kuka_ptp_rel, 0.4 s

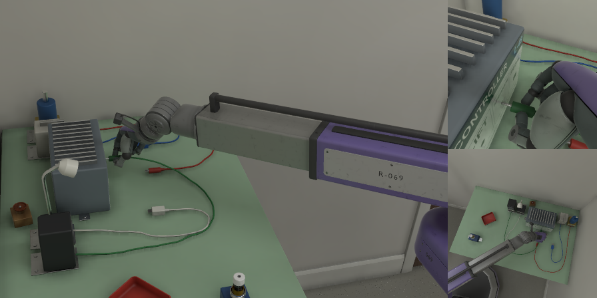R joints 47 83 236 -12 -43 65, 640 -620 45, 48 4 -87, -9 -99 -9, 0, tips 17 36 104, 19 59 104, 7 33 71, -8 29 65, -17 31 57. Torso joints 663. Base. Camera 830 655 961, -29 -78 -56, -95 32 5

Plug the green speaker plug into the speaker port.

PTP_REL {A1 -0.08, A2 0.04, A3 0.8, A4 -0.06, A5 -0.05, A6 0.09}
SET_thumb({thumb_x 0.8, thumb_y 2.9, thumb_z -1.0})
SET_index({index_x 1.5, index_y -3.5, index_z -3.2})
SET_middle({middle_x 0.0, middle_y -0.1, middle_z -1.2})
SET_ring({ring_x -0.8, ring_y 0.9, ring_z -0.7})
